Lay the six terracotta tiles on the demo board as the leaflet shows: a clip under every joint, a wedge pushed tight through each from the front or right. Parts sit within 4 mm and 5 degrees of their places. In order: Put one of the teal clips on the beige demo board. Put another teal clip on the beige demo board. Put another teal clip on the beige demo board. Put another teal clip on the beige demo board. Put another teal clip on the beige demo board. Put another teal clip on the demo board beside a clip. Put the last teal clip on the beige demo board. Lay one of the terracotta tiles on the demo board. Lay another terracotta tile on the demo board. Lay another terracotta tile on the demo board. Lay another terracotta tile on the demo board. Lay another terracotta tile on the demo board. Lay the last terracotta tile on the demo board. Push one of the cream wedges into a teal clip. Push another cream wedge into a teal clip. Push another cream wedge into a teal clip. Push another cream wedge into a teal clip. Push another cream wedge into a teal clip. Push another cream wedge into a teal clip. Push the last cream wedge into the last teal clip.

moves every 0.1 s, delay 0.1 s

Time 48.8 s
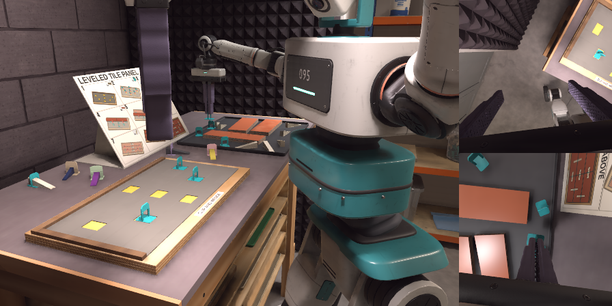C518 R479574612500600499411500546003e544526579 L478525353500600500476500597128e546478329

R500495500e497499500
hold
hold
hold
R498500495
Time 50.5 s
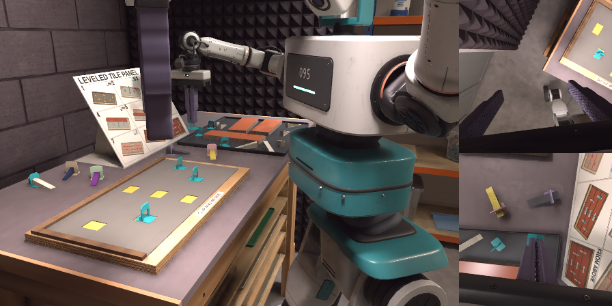C518 R465573554500600501410500544003e532523578 L478525353500600500476500597128e546478329

R487500442
R487499442499499500500
R487500443499498500500
R487500443
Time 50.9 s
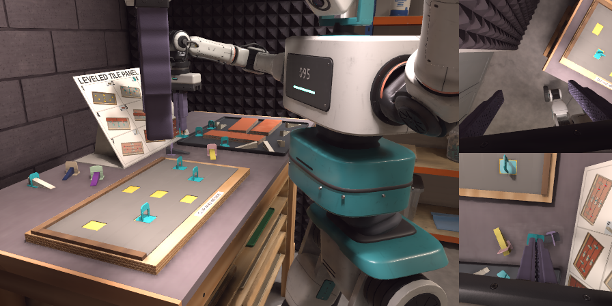C518 R459572528500600500410500543003e514521572 L478525353500600500476500597128e546478329

R486500442e458492476
R486500442
R486499443499499501500
R487500443499498500500
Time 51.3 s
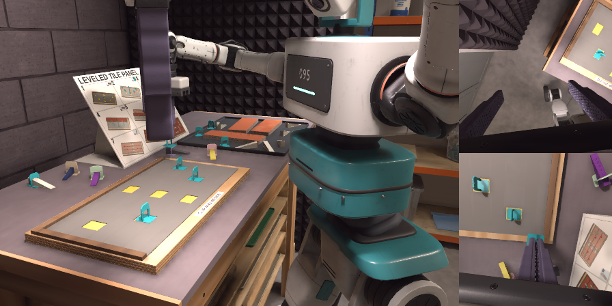C518 R454572506500600500409500542003e499518563 L478525353500600500476500597128e546478329

R487500443
R487500442500499501500
R487500442e470493454
R487500443499499501500e474494452
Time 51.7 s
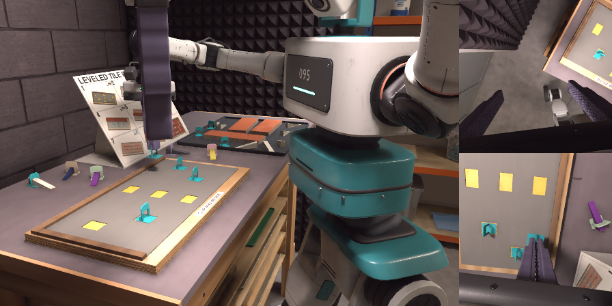C518 R447572477501600501408500540003e479515540 L478525353500600500476500597128e546478329

R487500443e478495450
R486500443499499501500
R486500443
R486500442499499501500
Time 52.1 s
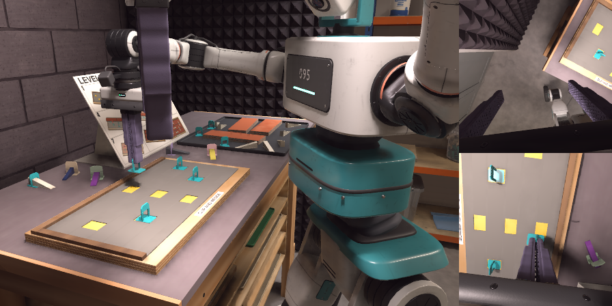C518 R441572451501600500408500539003e470514516 L478525353500600500476500597128e546478329

R486500443
R486500444500499501500
R487500447500498501500
R489502455
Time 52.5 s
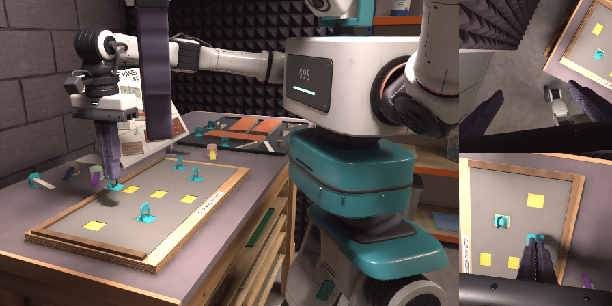C518 R436572428501600500407501538003e470513494 L478525353500600500476500597128e546478329

R490505466
R493512479
R495517489
R496515496
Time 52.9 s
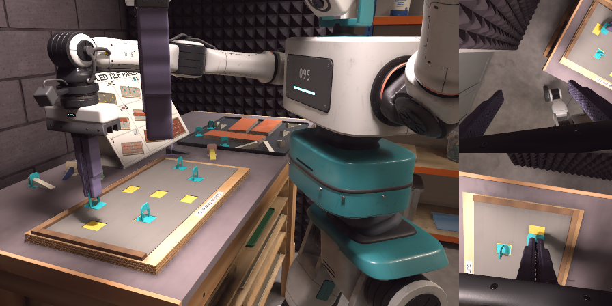C518 R433576412501600500407500537003e474516473 L478525353500600500476500597128e546478329

R499511499
R500506500
hold
hold
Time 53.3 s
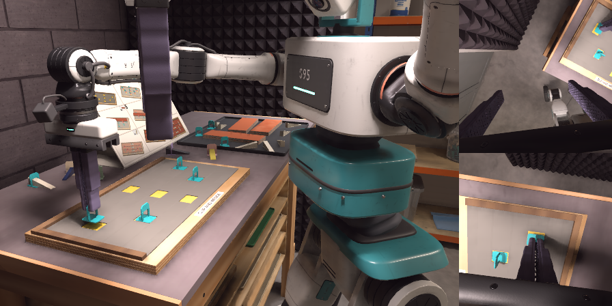C518 R432580411500600500407500537003e474517473 L478525353500600500476500597128e546478329

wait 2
R500502501
R500504501
R500507501
R500509501
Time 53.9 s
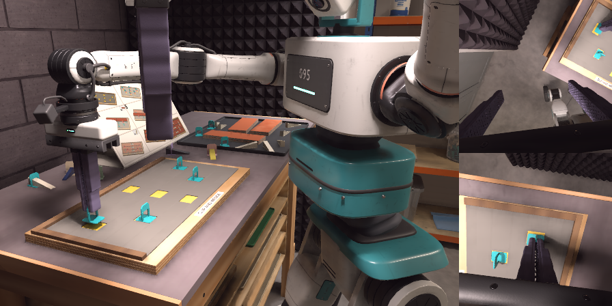C518 R432582411500600500407500537003e474518474 L478525353500600500476500597128e546478329

R500508500
R499506500
hold
hold
